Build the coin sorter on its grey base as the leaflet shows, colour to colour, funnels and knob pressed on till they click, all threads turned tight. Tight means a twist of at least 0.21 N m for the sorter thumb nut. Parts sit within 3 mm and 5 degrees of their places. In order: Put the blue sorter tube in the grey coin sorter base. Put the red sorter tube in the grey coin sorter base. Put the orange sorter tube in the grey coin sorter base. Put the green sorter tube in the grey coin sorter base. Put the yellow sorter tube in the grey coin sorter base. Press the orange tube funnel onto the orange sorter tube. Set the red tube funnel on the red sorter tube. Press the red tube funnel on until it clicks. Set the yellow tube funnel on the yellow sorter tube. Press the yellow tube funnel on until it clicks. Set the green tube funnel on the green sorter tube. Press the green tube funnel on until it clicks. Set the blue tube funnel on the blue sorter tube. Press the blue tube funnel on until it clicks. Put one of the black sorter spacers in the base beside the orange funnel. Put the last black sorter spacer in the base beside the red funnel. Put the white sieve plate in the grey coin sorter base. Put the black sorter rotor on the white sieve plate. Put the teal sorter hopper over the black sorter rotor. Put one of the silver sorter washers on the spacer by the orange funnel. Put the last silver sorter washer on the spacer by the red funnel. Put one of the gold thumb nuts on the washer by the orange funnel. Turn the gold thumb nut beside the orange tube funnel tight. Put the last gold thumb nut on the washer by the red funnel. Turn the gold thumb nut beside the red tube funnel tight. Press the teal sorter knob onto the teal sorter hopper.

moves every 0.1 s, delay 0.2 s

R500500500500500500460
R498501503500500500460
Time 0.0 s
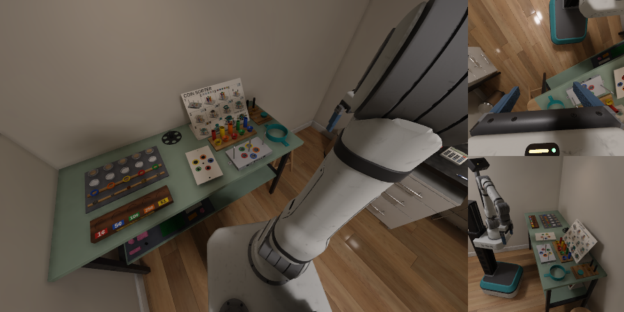C552 R596594352500600499401500485110e540518280

R495504507500500500460
R490509514501500500500
R483514523501500500460
R477519531501500500460
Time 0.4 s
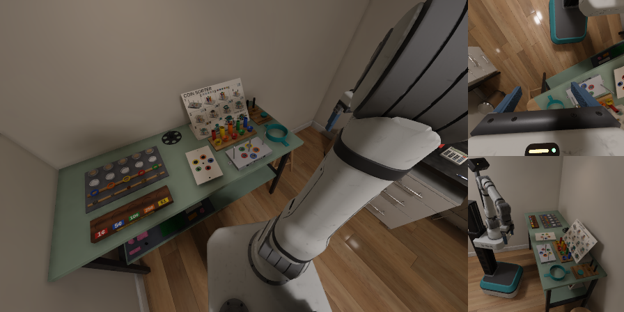C552 R594596355500600500401500485092e541518281

R473523538502500501460
R471524540503500501464
R471524540
R471524540503499500500
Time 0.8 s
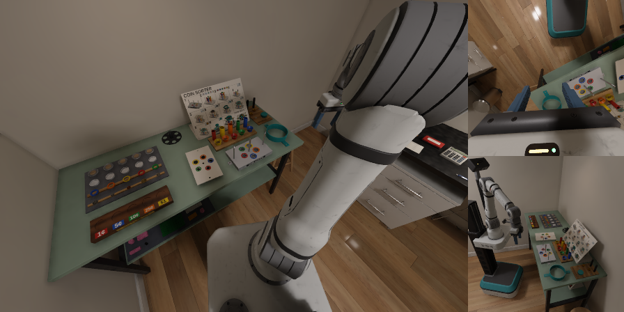C552 R583605370500600502401500485056e542520290

R471525541503499501500
R471525540503500501500
R471525541503500501500
R471525541503500501500
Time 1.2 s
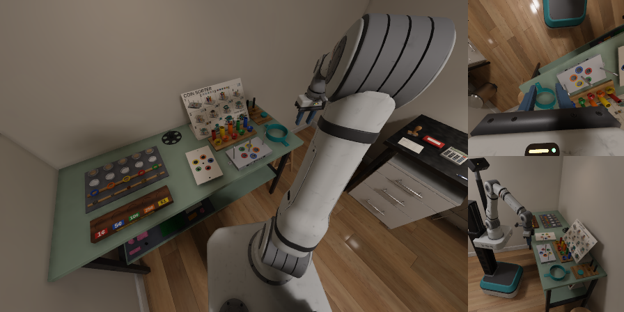C552 R571616388499600505401500485038e542524303

R471524541503500500500
R471524540503499500500
R471525540503499501500
R471525540503500501500
